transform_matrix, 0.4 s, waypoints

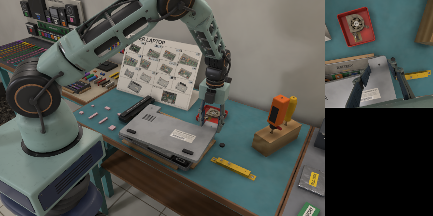R 516 -262 75, 1 -1 -100, -1 -100 1, 58. Base. Camera -277 -503 709, 72 41 -56, 49 -87 -2
matrix: 1.000 -0.010 0.006 0.516 -0.010 -1.000 -0.005 -0.262 0.006 0.005 -1.000 0.075; gripper: 0.058
base: 0.000 0.000 0.000

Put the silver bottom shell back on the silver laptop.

matrix: 0.995 -0.103 -0.012 0.511 -0.103 -0.995 0.010 -0.246 -0.013 -0.008 -1.000 0.061; gripper: 0.049
